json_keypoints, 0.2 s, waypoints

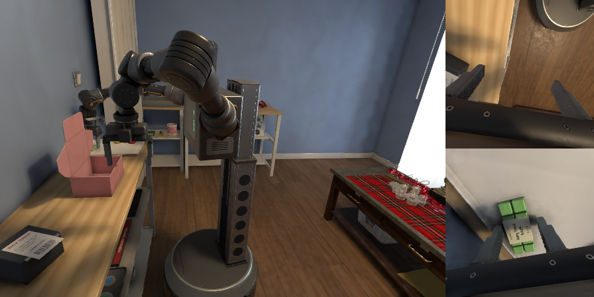R 625 -448 26, 0 0 -100, -89 45 0, 56. L 390 322 243, 0 0 -100, -98 18 0, 110. Base. Camera 353 1072 569, -31 -88 -36, -95 32 5
{"right": {"points": [625.4, -447.8, 146.1, 658.8, -464.6, 26.0, 590.9, -430.8, 26.3]}, "left": {"points": [390.3, 322.1, 363.0, 326.4, 333.8, 242.9, 454.4, 311.0, 243.0]}, "base": [0.0, 0.0, 0.000]}

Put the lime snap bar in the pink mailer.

{"right": {"points": [624.8, -448.0, 142.8, 658.5, -464.9, 22.7, 590.6, -431.0, 22.9]}, "left": {"points": [389.9, 322.6, 362.9, 326.1, 334.2, 242.9, 454.1, 311.4, 243.0]}}
